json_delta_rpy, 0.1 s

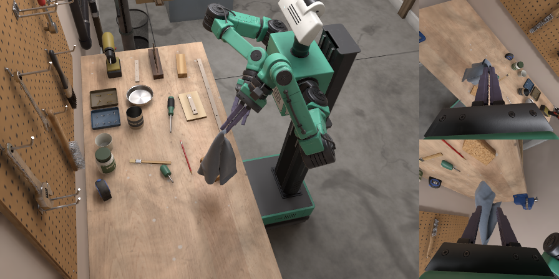R 331 183 1135, 47 67 -58, -82 57 0, 34. L 418 318 1278, 64 22 -73, 68 -60 42, 2. Camera 648 963 2134, -16 -57 -80, -97 23 3

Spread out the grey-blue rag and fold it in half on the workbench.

{"left": {"grip": 0.02}}
